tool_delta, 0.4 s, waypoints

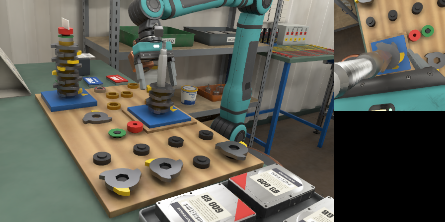R -3 272 877, 24 89 -38, -85 0 -53, 94. Camera 1255, 3 38 93, 100 -8 0

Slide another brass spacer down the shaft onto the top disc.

R493499469500500500500
